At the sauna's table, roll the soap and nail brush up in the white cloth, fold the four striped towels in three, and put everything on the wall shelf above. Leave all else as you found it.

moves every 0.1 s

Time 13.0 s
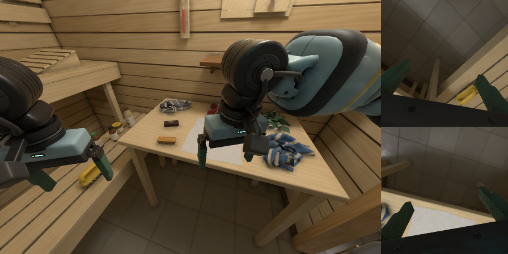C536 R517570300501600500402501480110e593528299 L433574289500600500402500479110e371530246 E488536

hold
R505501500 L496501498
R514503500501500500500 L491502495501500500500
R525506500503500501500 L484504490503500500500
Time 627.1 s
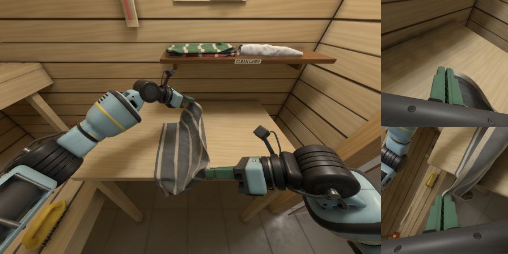C542 R506583290414545523548558566002e606606251 L499580377571547552559500419002e411572291 E500542

R520520500508499504500 L520520500500498499500
R520521500508500504500 L520520500
R520521500509500504500 L519520500501498500500
R520520500509500504500 L519520499501498500500
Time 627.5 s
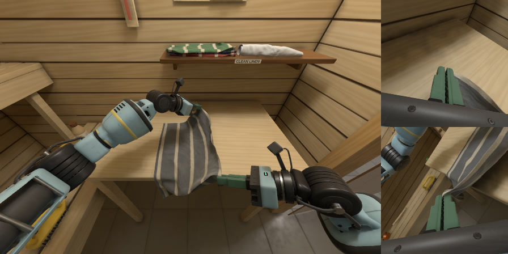C542 R515592290411536528544553573002e616607232 L508589377570546555561500421002e418576291 E500542

R520520500509499505500 L519519499500498500500e519516497
R519520500508499505500 L518518500500498500500e522519496
R519519500508500504500 L518518500e521518494
R519519500509500504500 L517517499500498499500e520515495
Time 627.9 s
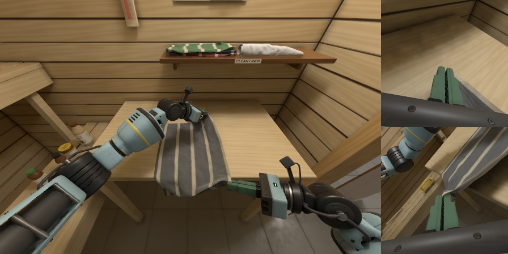C542 R524600290409526531540546579002e621604216 L516597377569545556563500422002e426583289 E500542

R519519500510500504500 L516516499e519513495
R518518501511501503500 L515515499501498500500e518511495
R518517501513502502500 L514514500501498500500e517510495
R517518501514503502500 L513513499500498500500e517509495
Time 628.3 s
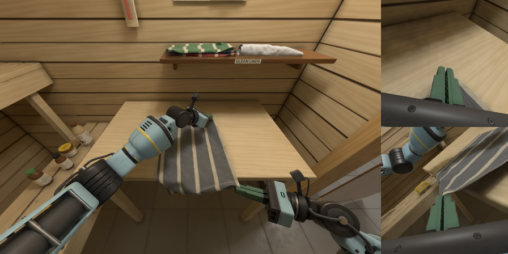C542 R532608290409516537540534585002e618606203 L522603376568545558565500424002e434588287 E500542

R516517501513503502500 L512512499500498500500e516508495
R513513501510503501500 L510509499e513506495
R510510500508502501500 L506507500500499500500e509505497
R505505500 L503503500
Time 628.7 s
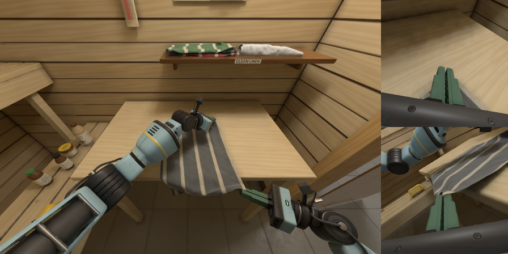C542 R537613291410508542543524587002e610611194 L526607376567545559566500425002e440591285 E500542

hold
L500500500
hold
hold
hold
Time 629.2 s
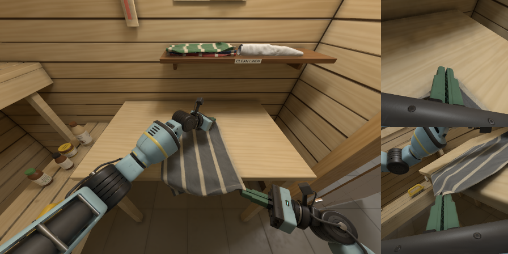C542 R537613291410508542543523587002e610612194 L526607376567545559566500425002e440591285 E500542

hold
L500500500500500500520
hold
hold
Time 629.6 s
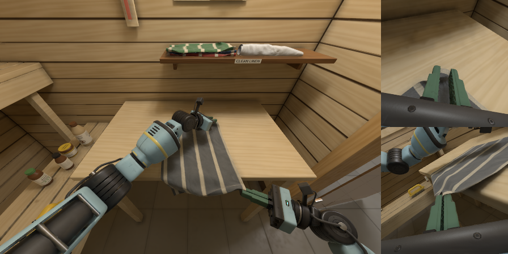C542 R537613291410508542543523587002e610612194 L526607376567545559566500425022e440591285 E500542

hold
hold
hold
L496493496e498505497
L491486492500500500506e496510494
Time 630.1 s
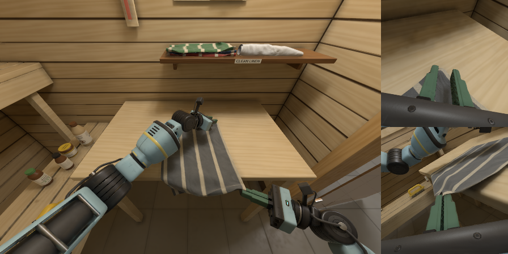C542 R537613291410508542543523587002e610612194 L525606375567545559566500425022e440592284 E500542

L485481487500500501500e491514491
L480480482500501502500e488517490
L475482478502503503500e486519487
R500500500 L473487477503504505500e487519485
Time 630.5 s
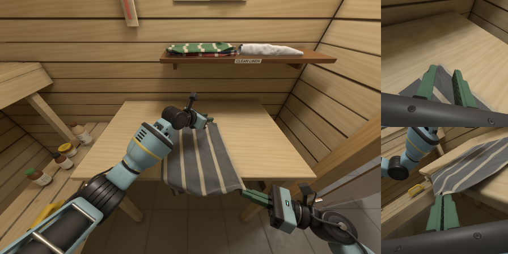C542 R537613291410508542543523587002e610612194 L517598368567546559565503424028e435599280 E500542

L470490475503504506500e489519484
L469491474503505506503e490520483
L468492473503505506500e492519482
L468494473503505506504e493518482
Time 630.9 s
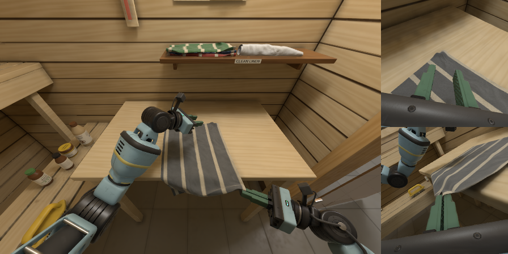C542 R537613291410508542543523587002e610612194 L505594359566549557560511421031e430607272 E500542

L469496474503505507500e486513485
L471498474503505507500e478508488
L474498476505505507500e474506489
L476499477507505507500
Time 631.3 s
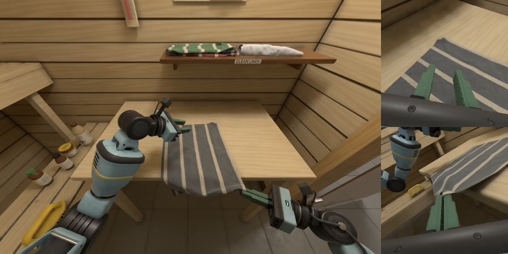C542 R537613291410508542543523587002e610612194 L491592346565552555552522418032e422612266 E500542

L478500479509505507500
L480501479511506508500
L480501480512506508500
L480501481512505508500
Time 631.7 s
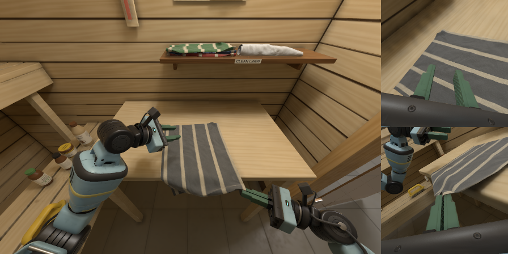C542 R537613291410508542543523587002e610612194 L481592337563551559542541419032e411615259 E500542

L481502481512505508500
L482503481512505509500
L482504482512505509500
L482504482512505508500e471498476
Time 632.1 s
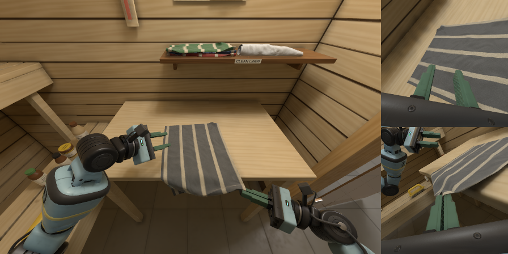C542 R537613291410508542543523587002e610612194 L473593329561548563530560426032e400616250 E500542

L484505482512506508500
L485506483513506508500
L486507483513505508500
L487507483512505508500
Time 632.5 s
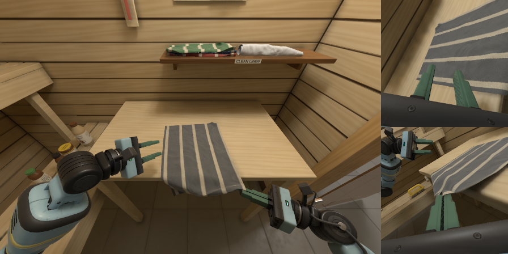C542 R537613291410508542543523587002e610612194 L467595321561543567516576437032e388614238 E500542

L489508484512505508500
L490510486512505508500
L492509488510504507500
L495506492507503505500
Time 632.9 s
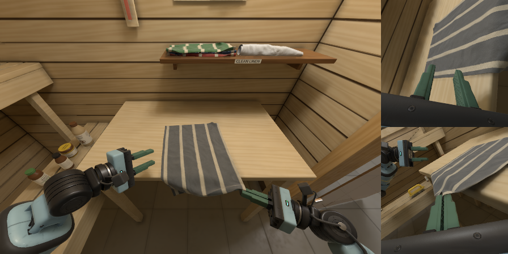C542 R537613291410508542543523587002e610612194 L462599315561538569502587450032e380612227 E500542

L498503496
hold
L500500500500500500500
hold
L500500499501500500503
